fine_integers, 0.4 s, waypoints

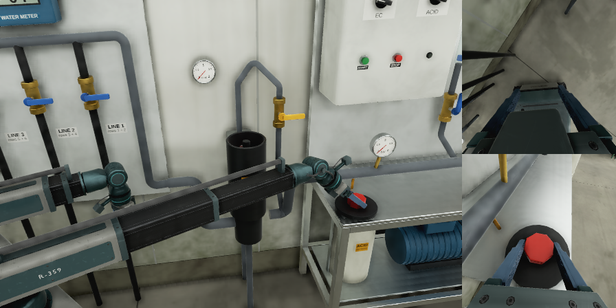R 986 -615 648, 59 -43 -68, -58 -81 0, 59. L 458 -16 574, 0 0 -100, 0 -100 0, 80. Camera -62 -919 1381, 68 56 -47, 61 -79 -4
98588,-61531,64838,25496,-8197,11032,5879,45810,-1574,57422,-31402,-1,32,8000

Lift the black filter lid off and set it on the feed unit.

98596,-61461,64779,25638,-8123,11034,7979,45825,-1573,57409,-31410,0,17,8000
